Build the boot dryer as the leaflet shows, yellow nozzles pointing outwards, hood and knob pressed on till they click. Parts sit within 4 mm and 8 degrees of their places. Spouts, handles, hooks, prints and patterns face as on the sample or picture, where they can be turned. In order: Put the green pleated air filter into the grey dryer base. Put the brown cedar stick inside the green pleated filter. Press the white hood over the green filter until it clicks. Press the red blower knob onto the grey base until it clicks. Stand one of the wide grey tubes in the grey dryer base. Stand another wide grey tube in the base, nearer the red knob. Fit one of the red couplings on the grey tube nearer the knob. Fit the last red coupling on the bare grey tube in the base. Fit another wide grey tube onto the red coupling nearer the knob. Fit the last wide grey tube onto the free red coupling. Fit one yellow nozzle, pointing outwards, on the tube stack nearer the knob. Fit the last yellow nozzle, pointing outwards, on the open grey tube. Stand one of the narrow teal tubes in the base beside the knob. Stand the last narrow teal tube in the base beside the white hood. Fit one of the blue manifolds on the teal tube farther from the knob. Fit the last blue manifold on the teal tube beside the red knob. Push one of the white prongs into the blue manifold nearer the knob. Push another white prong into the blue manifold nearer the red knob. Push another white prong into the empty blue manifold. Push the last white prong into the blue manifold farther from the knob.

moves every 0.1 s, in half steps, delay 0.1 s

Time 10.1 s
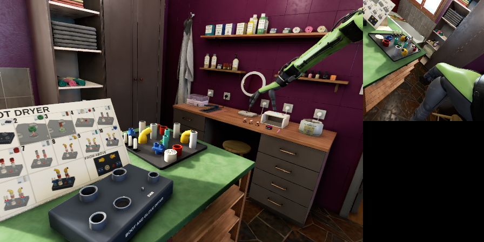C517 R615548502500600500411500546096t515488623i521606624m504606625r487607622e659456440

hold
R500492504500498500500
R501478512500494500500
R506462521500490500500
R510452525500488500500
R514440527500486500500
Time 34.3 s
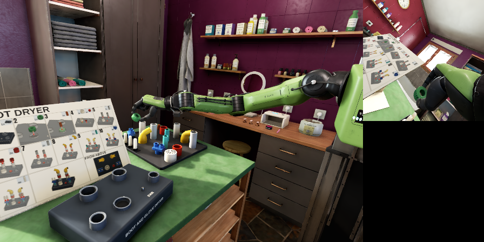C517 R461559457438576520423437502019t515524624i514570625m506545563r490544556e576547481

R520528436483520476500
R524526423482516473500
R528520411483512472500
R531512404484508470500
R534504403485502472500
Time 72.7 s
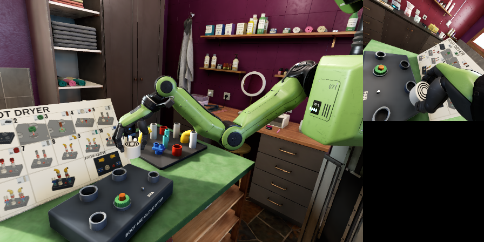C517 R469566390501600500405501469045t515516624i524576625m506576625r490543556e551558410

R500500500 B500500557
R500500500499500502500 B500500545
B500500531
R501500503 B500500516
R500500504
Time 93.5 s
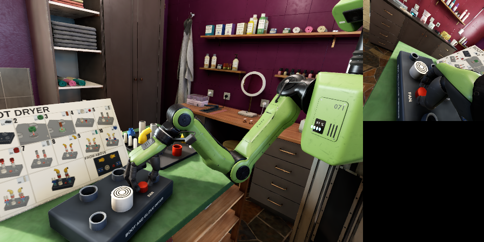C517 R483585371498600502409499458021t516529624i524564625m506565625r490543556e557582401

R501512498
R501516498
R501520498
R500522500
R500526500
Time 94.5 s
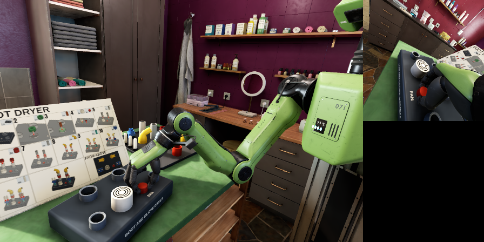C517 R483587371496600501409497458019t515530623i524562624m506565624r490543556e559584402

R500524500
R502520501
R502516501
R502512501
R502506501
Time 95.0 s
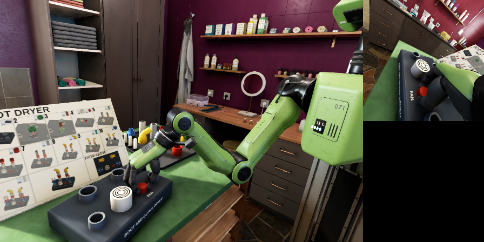C517 R482587371497600501409498458019t516530623i524562624m506565624r490543556e558584402

R503502499
R503498499
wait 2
R504496500t502523492i498490497m500489496
Rt500508498i499496499m500496499
R503496499t500499500i500501500m500501500
Rt500498500i500502500m500502500
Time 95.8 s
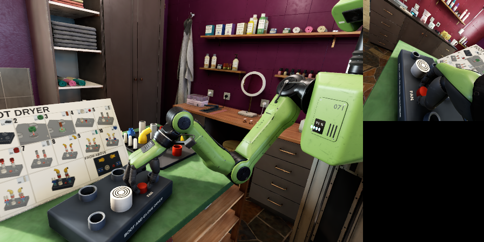C517 R482586371498600502409498458020t516529624i524563625m506566625r490543556e558583402

Rt500497500i500502500m500502500
Rt500496500i500503500m500503500
Rt500493500i500507500m500507500r500498504
Ri500507500m500508500r500497506
Rm500503500r500498508
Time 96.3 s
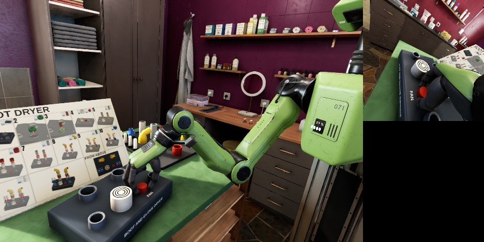C517 R483586371498600502409499458031t516524624i524569625m506571625r490542556e558583402

R500496500t500496500i499504500m500502500
R500480500t500494501i499506500m500503500r500500504
R500458500
R499436502
R497424505500502500500m500501500r500500501
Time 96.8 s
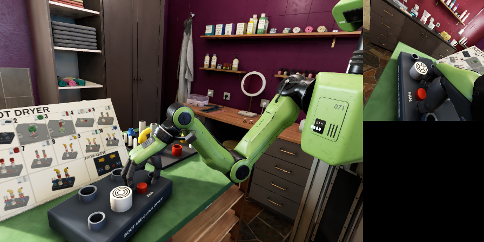C517 R483582371498600501409499458047t515516625i523578625m506578625r490540565e556581401

R484424528501514498500
R473434551499524497500
R463450571499532497500
R459466580501534498500
R458474586501536498500
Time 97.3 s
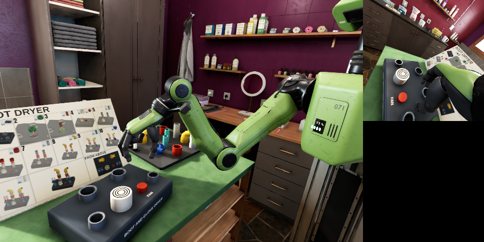C517 R478564381499600501404500472049t515515625i523579625m506579625r490540566e544571405

R459478589500536500500
R460482594502534501500
R463484598502534501500
R464486600502534501500
R466488601500534500500
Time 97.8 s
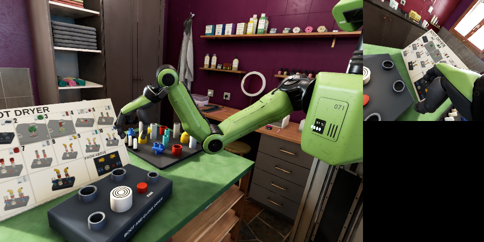C517 R467559404501600502400500504049t515515625i523579625m506579625r490540566e537564420

R468490602500534500500
R468490602500532500500
R472494602502530501500
R474496603502530501500
R476496604500530500500
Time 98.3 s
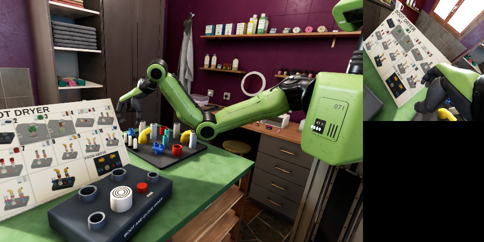C517 R459556431502600502406501534049t515515625i523579625m506579625r490540566e533557435

R480498604500530500500
R484500606502528501500
R486502605502526501500
R488502606500526500500
R491504605499526502500
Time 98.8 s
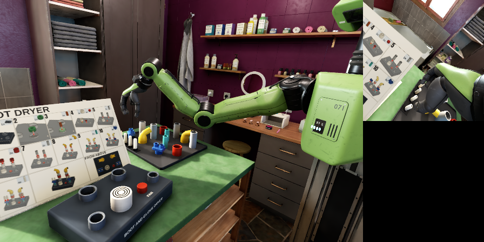C517 R454556458502600502418501557049t515515625i523579625m506579625r490540566e533549448

R495508605501524503500
R500510605501522503500
R504512605500522500500
R509514605499520502500
R511520601501520503500
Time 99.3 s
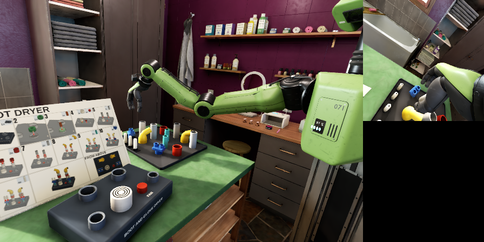C517 R453558486502600500432501574049t515515625i523579625m506579625r490540566e534542459

R515526596501520503500
R516538581501518503500
R512546562501516503500
R508552533502512501500
R504552511500508500500
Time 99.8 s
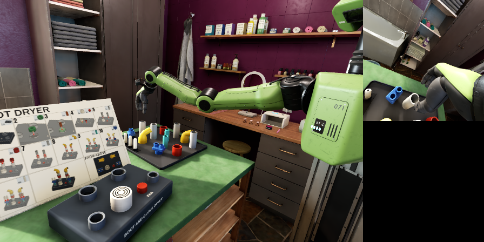C517 R456566509500600500446500584049t515515625i523579625m506579625r490540566e537538466

R501544498500504500500
R499532497
R501514498
R501504498500502500500
hold
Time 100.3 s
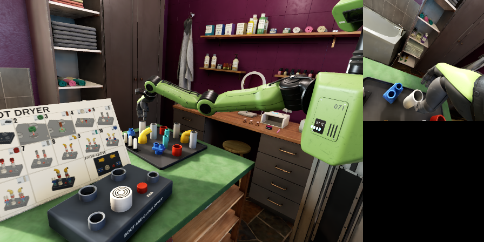C517 R456576510500600500449500586049t515515625i523579625m506579625r490540566e538541466

hold
R500514500
R500528500500502500500
R500534500
R500530500500502500500
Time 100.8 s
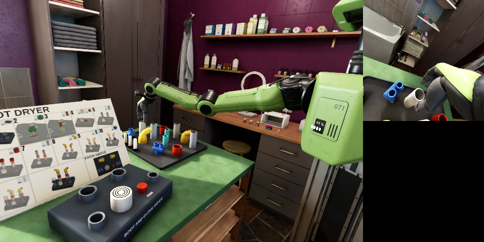C517 R456579510500600500450500587049t515515625i523579625m506579625r490540566e539542466

R501524498
R501518498
hold
R500502500
hold
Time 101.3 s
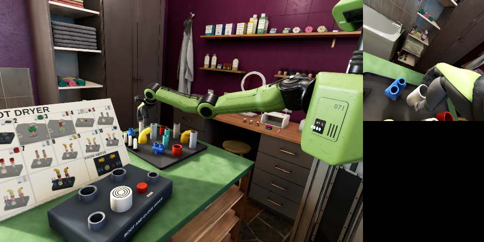C517 R456585510500600500451500587049t515515625i523579625m506579625r490540566e539544465

hold
Rt500506500i500495500m500495500
R498500499
Ri500495500m500495500
Rt500505500i500495500m500495500
R500500500t499505500i500495500m500495500
Rt499505500i500496500m500495500
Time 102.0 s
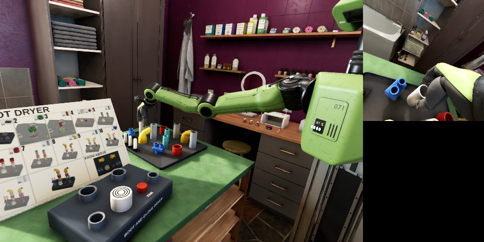C517 R456585510500600500451500587037t516521625i523573625m506573625r490540566e539544465

Rt500505499i500495500m500495500
Rt500501499i500495500m501500500
Rt500502499i501500500m500499499
Rt501514497i500496499m500494498r500500499
Rt502526493i499491497m499488496r500500497
